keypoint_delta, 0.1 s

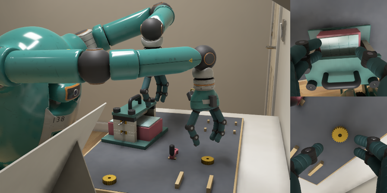R 168 398 951, 4 100 -8, 88 0 48, 49, tips 0 -33 145, 12 32 147, -12 33 147. L 23 330 1128, 1 100 1, -57 1 -82, 53, tips 0 35 145, 12 -35 146, -12 -35 147. Base. Camera 1285, -1 27 96, 100 2 0

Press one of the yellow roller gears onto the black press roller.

R500500500t500500500i500500500m500500500 L497476501490500503508500500t500500500i500500500m500500500 B500500500
